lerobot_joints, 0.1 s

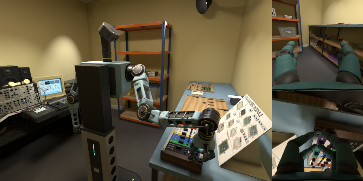R joints -41 21 113 75 47 -113 161, -133 -630 930, 26 5 -96, -17 99 0, 17, tips 19 -15 131, 19 18 131, -19 7 127, -19 -7 128. L joints -9 35 -80 38 48 96 88, 204 260 733, 83 -54 10, -55 -84 4, 112, tips 19 66 131, 19 -66 131, -19 -66 131, -19 66 131. Torso joints 766. Base. Camera -730 -601 1401, 86 42 -28, 44 -90 -2
{"right_j1.pos": -40.9, "right_j2.pos": 20.6, "right_j3.pos": 113.2, "right_j4.pos": 75.1, "right_j5.pos": 46.5, "right_j6.pos": -113.5, "right_j7.pos": 161.0, "right_grip.pos": 15, "right_thumb_x.pos": 18.6, "right_thumb_y.pos": -15.3, "right_thumb_z.pos": 130.8, "right_index_x.pos": 18.6, "right_index_y.pos": 17.6, "right_index_z.pos": 130.8, "right_middle_x.pos": -18.6, "right_middle_y.pos": 7.2, "right_middle_z.pos": 127.2, "right_ring_x.pos": -18.6, "right_ring_y.pos": -7.5, "right_ring_z.pos": 128.0, "left_j1.pos": -8.8, "left_j2.pos": 34.7, "left_j3.pos": -79.6, "left_j4.pos": 38.3, "left_j5.pos": 47.9, "left_j6.pos": 95.9, "left_j7.pos": 88.3, "left_grip.pos": 100, "left_thumb_x.pos": 18.6, "left_thumb_y.pos": 66.1, "left_thumb_z.pos": 131.1, "left_index_x.pos": 18.6, "left_index_y.pos": -66.0, "left_index_z.pos": 131.1, "left_middle_x.pos": -18.6, "left_middle_y.pos": -66.0, "left_middle_z.pos": 131.1, "left_ring_x.pos": -18.6, "left_ring_y.pos": 66.1, "left_ring_z.pos": 131.0, "t1.pos": 765.7, "forward.pos": 0.0, "left.pos": 0.0, "turn_left.pos": 0.0}

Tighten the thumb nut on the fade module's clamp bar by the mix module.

{"right_j1.pos": -46.4, "right_j2.pos": 22.3, "right_j3.pos": 108.7, "right_j4.pos": 71.8, "right_j5.pos": 50.5, "right_j6.pos": -115.2, "right_j7.pos": 139.5, "right_grip.pos": 19, "right_thumb_x.pos": 18.6, "right_thumb_y.pos": -17.5, "right_thumb_z.pos": 130.6, "right_index_x.pos": 18.6, "right_index_y.pos": 19.2, "right_index_z.pos": 130.8, "right_middle_x.pos": -18.6, "right_middle_y.pos": 9.5, "right_middle_z.pos": 127.4, "right_ring_x.pos": -18.6, "right_ring_y.pos": -10.0, "right_ring_z.pos": 127.0, "left_j1.pos": -8.8, "left_j2.pos": 34.7, "left_j3.pos": -79.6, "left_j4.pos": 38.3, "left_j5.pos": 47.9, "left_j6.pos": 95.9, "left_j7.pos": 88.3, "left_grip.pos": 100, "left_thumb_x.pos": 18.6, "left_thumb_y.pos": 66.1, "left_thumb_z.pos": 131.0, "left_index_x.pos": 18.6, "left_index_y.pos": -66.1, "left_index_z.pos": 131.1, "left_middle_x.pos": -18.6, "left_middle_y.pos": -66.1, "left_middle_z.pos": 131.0, "left_ring_x.pos": -18.6, "left_ring_y.pos": 66.1, "left_ring_z.pos": 131.0, "t1.pos": 765.8, "forward.pos": 0.1, "left.pos": 0.0, "turn_left.pos": 0.0}
